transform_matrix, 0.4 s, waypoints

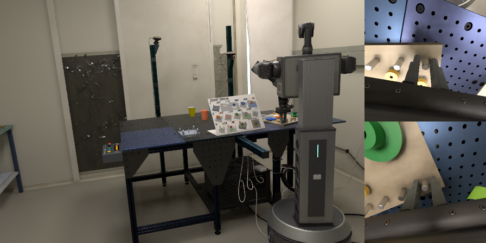R 571 -168 32, 0 0 -100, 38 -92 0, 21. L 404 66 33, 0 0 -100, -38 93 0, 21. Base. Camera -1976 652 574, 97 10 -20, 8 -99 -7
right matrix: 0.924 0.382 -0.002 0.571 0.382 -0.924 -0.004 -0.168 -0.003 0.003 -1.000 0.032; gripper: 0.021
left matrix: -0.926 -0.378 0.000 0.404 -0.378 0.926 0.001 0.066 0.000 0.001 -1.000 0.033; gripper: 0.021
base: 0.000 0.000 0.000

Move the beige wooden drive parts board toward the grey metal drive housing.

right matrix: 0.925 0.380 -0.004 0.571 0.380 -0.925 0.009 -0.168 0.000 -0.010 -1.000 0.032; gripper: 0.000
left matrix: -0.926 -0.377 0.003 0.404 -0.377 0.926 0.001 0.066 -0.003 0.000 -1.000 0.033; gripper: 0.000
base: 0.000 0.000 -0.001
